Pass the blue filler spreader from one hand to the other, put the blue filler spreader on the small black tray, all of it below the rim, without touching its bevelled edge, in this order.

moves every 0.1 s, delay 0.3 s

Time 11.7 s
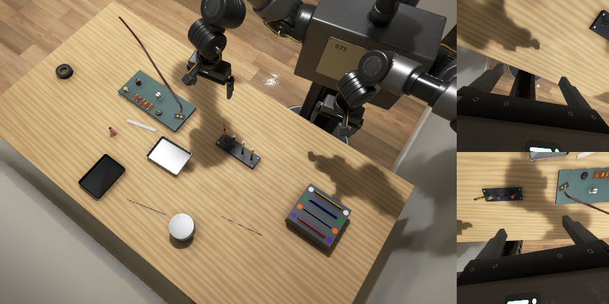C568 R490704384500600500410500544110e483624446 L583722359500600500410500544110e630634321

hold
B503500505
B509500517
R500500498 B518501535
B526501551
L501501496 B533502562
L502501496 B536502567
R502500499 B537502570
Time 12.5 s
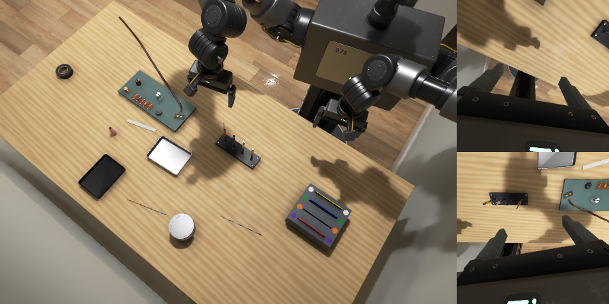C568 R491704376500600500408500539110e481624437 L585722355500600499408500539110e634634318

R502499501 B535502567
B530502559
B524501546
B515501528
R498499504 B507500512
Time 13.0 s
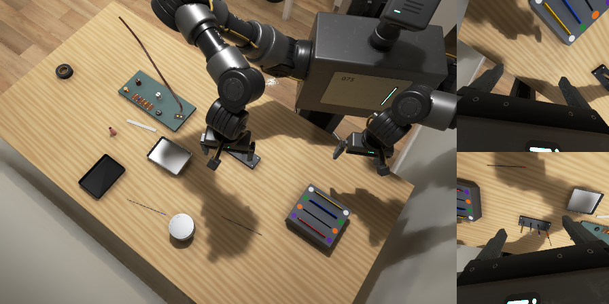C568 R504705325500600500401500514110e478624387 L600722330500600500401500514110e654635308

R497499505 L498499504
L498499503
hold
hold
hold
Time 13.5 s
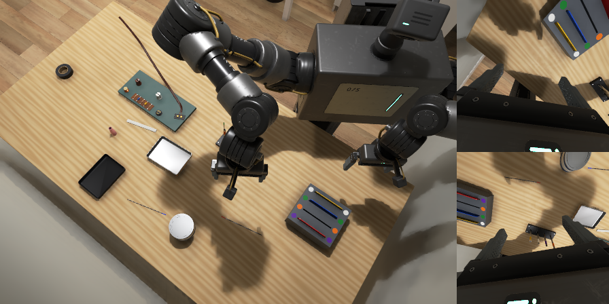C568 R509704313500600500400500507110e479624368 L605722325500600500400500507110e663635306

hold
hold
R496500501499498499500 L498501499500498500495
R492500500498495498500 L496503495500494500482
R485499500497491496500 L491506490500489500500
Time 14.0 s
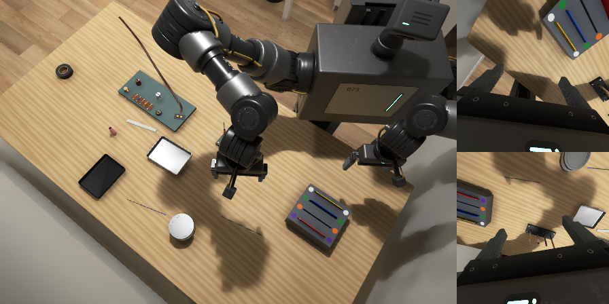C568 R509704313500600500400500507110e479624368 L605722324500600500400500507110e662635306

R478498501495488494500 L486508487500485500483
R473498502494486493500e480515525 L484509485500482500500
R472498502494485492500e483513527 L483509484500480500485
R472497501494484493500 L483510483500479500500
R473497501494484493500 L483510482499480500488
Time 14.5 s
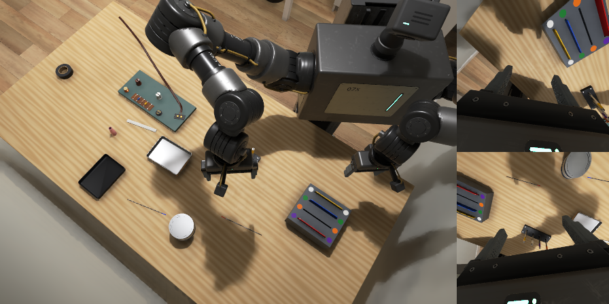C568 R503704313506600496400506495110e474628373 L601725321500600500400500492078e660637305

R472497502494484493500e488513519 L483510482499480500500
R471498502494484492500e492508518 L483509483499480500492
R471498502493484492500e495506515 L483510483500480501500
R472497502493484493500e495507510 L484510483500480501493
R473497502493484493500 L484510483500480501500
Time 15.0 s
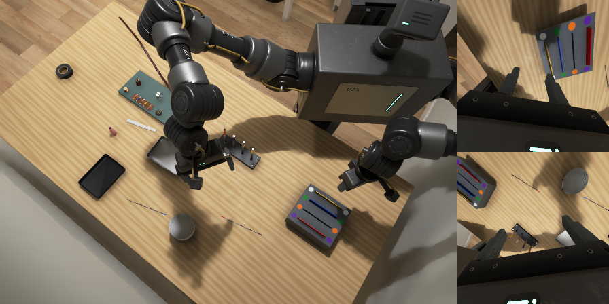C568 R490703314519598490406516471110e466635384 L594729313500600500407500463052e652642303

R472497502494484493500 L484509483499480500492e483506502
R472497503494484493500 L483509483499481500500e483505503
R474497503495485494500 L484509484499482500500e484506502
R481498502496489495500 L488507488500486500500
R488498501497492497500 L493505492500490500500
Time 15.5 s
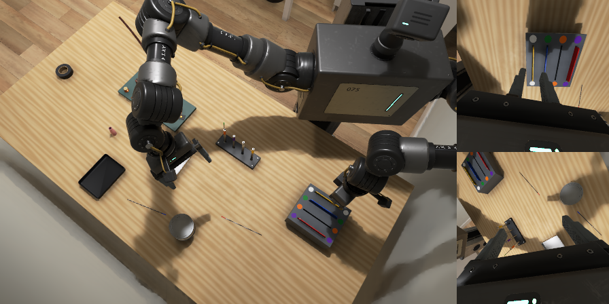C568 R476702315537592486421523443110e464638389 L585734304500600500427500432029e646647302

R494499501 L497502496
R498499501 L499500499500498501497
hold
hold
hold
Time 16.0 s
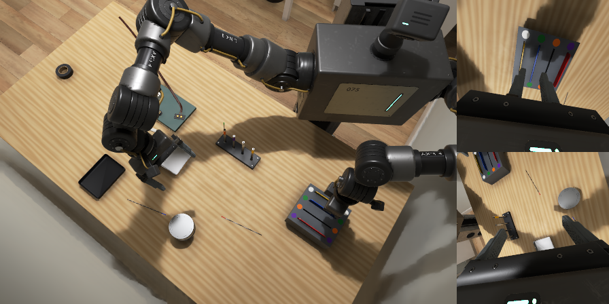C568 R468701316545589487432524431110e466636385 L581737300501600500440501420029e640650303

hold
hold
L499506500
L497513499499501500500
L496521499
L496525499
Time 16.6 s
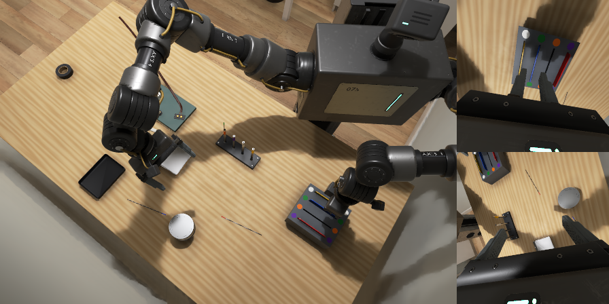C568 R468701316544589487432524431110e466636385 L581737300500600500440500420026e641650302

L498526499
L499523500
L501517500500500500500
L501512501
hold
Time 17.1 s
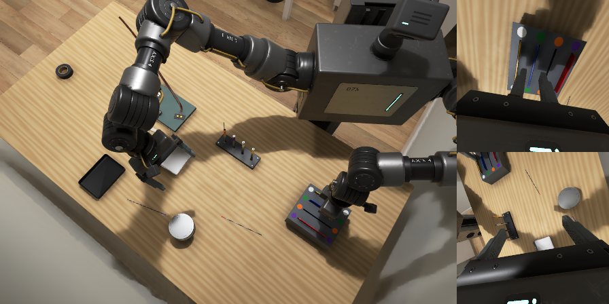C568 R468701316544589487432524431110e466636385 L579744300500600500440500420026e638656301

L500502500
hold
L500500500500500500474
hold
hold
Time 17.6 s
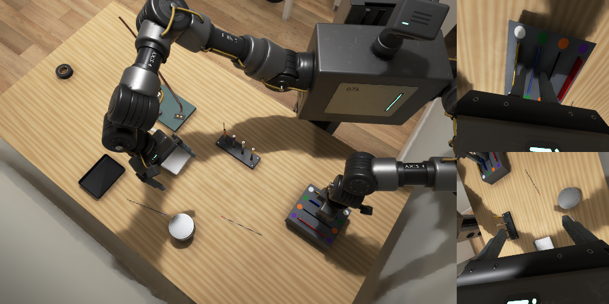C568 R468701316544589487432524431110e466636385 L579751300500600500440500420026e637659300

hold
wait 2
L501498500
L501494500
L500484500
L500472500
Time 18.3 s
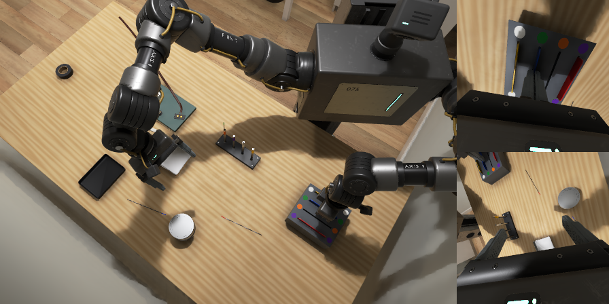C568 R468701316544589487432524431110e466636385 L579751300500600500440500420001e637659300

R502499500500499500500 L500460500
R505499500499498499500 L500452500
R511498500498495497500 L496451502500502501500
R518498500497491495500 L490456503499504503500
R525497500496488494500 L482464506497507506500
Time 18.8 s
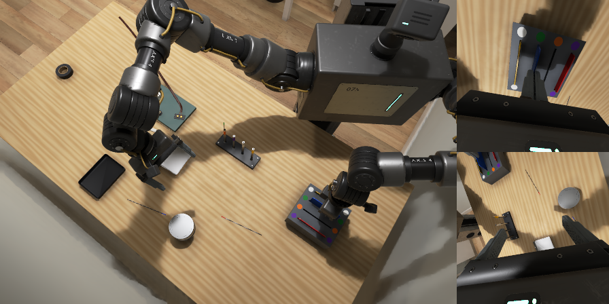C568 R468701316545589488432524430110e466636385 L579742299500600500440500420001e638653302

R529497500495486494500 L474472508496511510500
R530496500494486493500 L468479510495513512500
R531495500494485493500 L464482511494515513500
R531496500494485492500 L462483512494515513500
R531496500494485492500 L462483512494515513500
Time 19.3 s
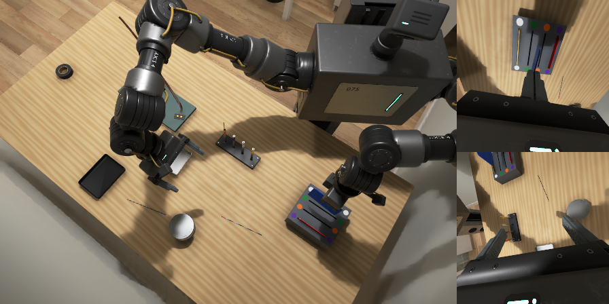C568 R477700316552585490445525420110e465638386 L573722301493600497434493426001e640642308

R530497500494486492500 L463482512495515514500
R530497500494486493500 L464482512494515514500
R530497501494486493500 L464482512494515514500
R531497501494485493500 L463482513494515513500
R531498501495485492500 L463481513494515514500
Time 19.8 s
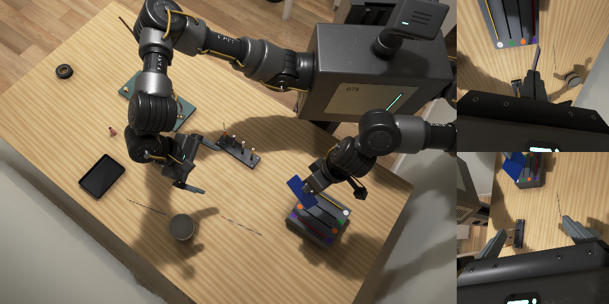C568 R492698315564577496469521407110e462641386 L555714307471595492421471445001e638639310

R529499500495485492500 L463482513494515513500
R528499500495486493500 L465482512495514513500
R527498500494487493500 L468483512495513512500
R523498501495489494500 L474486510496511511500
R515499501497493496500 L482490507497508508500
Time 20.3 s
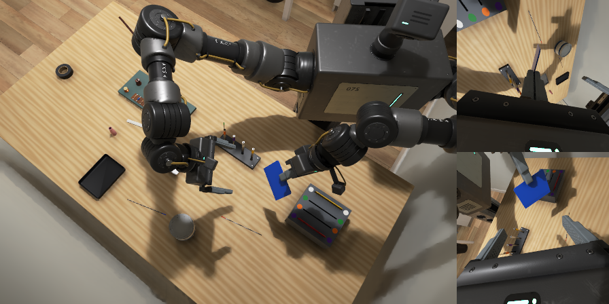C568 R506697316572569507495515401110e460645382 L538705313449586493419449469001e636640311

R508499500498496498500 L490495504
R504499500 L495497502499502502500
hold
hold
L501500500
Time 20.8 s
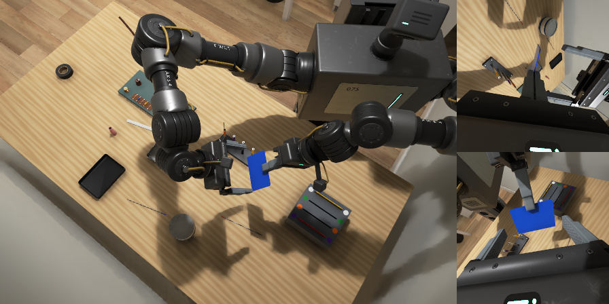C568 R515697316575564514511508401110e459647378 L527700317436577498424437485001e633642311

hold
hold
L501500500
L501500500
hold
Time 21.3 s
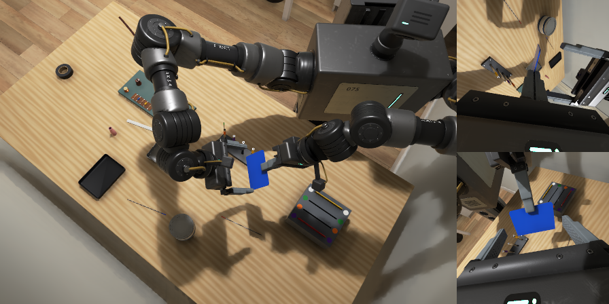C568 R515697316575564514512507401110e459648379 L526699317436577498424436486001e633642311

hold
R505504501
R511509502
R517514504
R519516505
R517514504
R512510502
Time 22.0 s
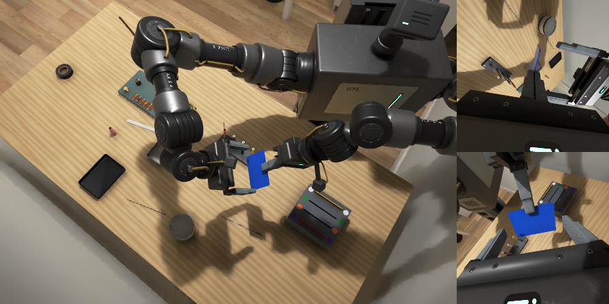C568 R518699316575564514512508401110e459649378 L526700317436577498424436486001e633642311

R507505501
hold
hold
hold
R500499500500500500485
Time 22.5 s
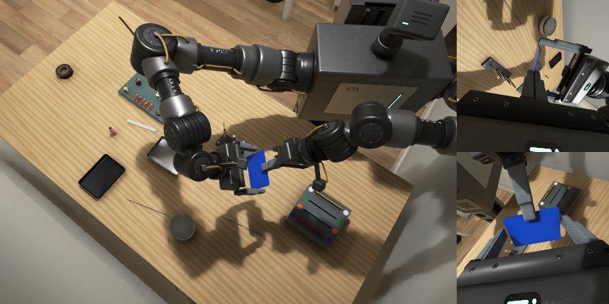C568 R524704317575564514512508401110e457654378 L526700317436577498424436486001e633642311

hold
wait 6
L500500500500500500526
hold
hold
hold
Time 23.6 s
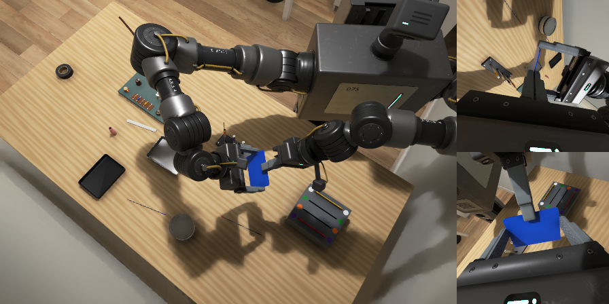C568 R524704317575564514512507401099e457654378 L526699317436577498424436486001e633642311

L501500500
hold
L502498500
L505494500
R497501501 L512487501500500500504
R492503501500501501500 L520480501
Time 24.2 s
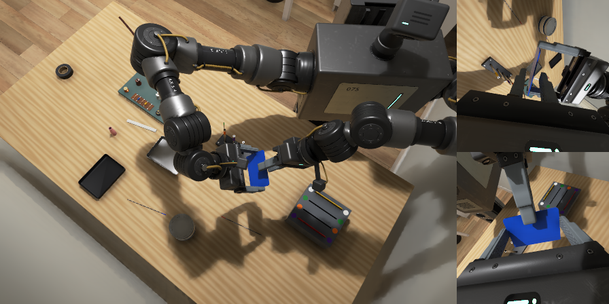C568 R524704317575564514512507401099e457654378 L526700317436577498424436486027e633642311

R481506502501503504500 L528477501500500500520
R468510503501505507500 L534478503
R455515504502507509500 L533483503500500500513
R446518506502508511500 L525489503
R440520506502509513500 L515494501
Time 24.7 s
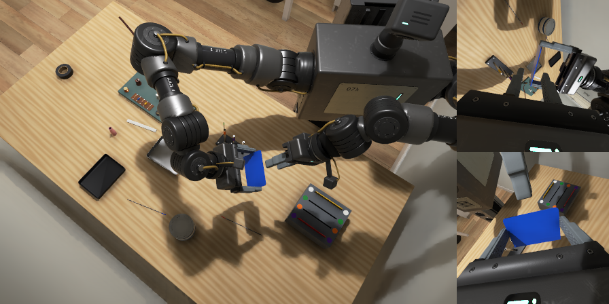C568 R520705318575565513510508401099e456653379 L533693317436576498424436486042e640638310

R437521507502509514500 L506497501
R437521507503509513500
R437521507503509513500
R437520506503509513500
R437520507502509514500
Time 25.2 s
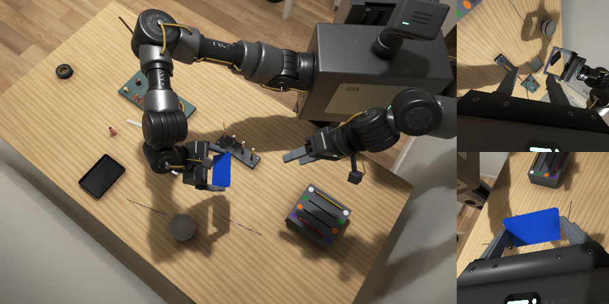C568 R499712320566575506497511401099e458648384 L543688318435576498425436486055e650634309

R436521507502509514500
R437520507502509513500
R436520507503509513500
R436520507503510513500
R436520507503510513500
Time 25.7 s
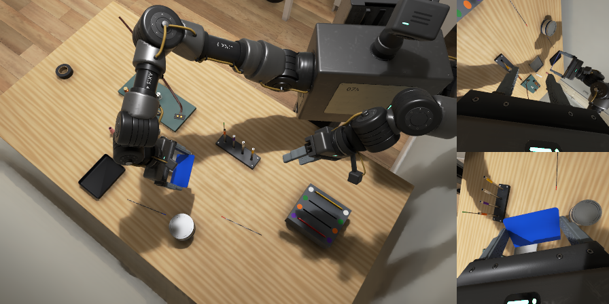C568 R466722324548588500478512403099e461643382 L543688318436576498424436486055e650634309

R436520507502510513500 L501500500
R435520508502509514500
R435520508502509514500
R436519508502509513500
R436520508502510513500
